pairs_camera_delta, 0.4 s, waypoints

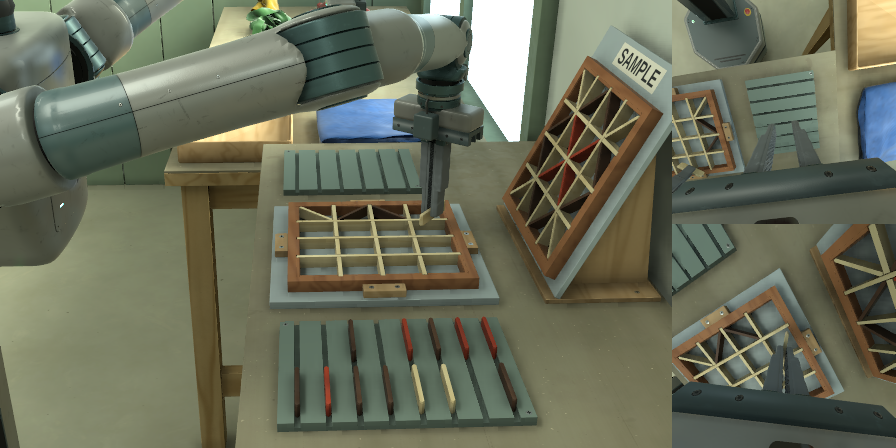R 150 -27 1318, -1 91 42, 81 25 -53, 5. L 7 -246 1546, 0 90 43, -4 -43 90, 30. Camera 602, 0 -90 -43

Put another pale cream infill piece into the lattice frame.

R: position x=-2 y=-18 z=+62 rotation rx=+0.6 ry=+5.5 rz=+2.2 grip=-5 | L: position x=+0 y=+0 z=+0 rotation rx=+0.0 ry=-0.2 rz=+0.2
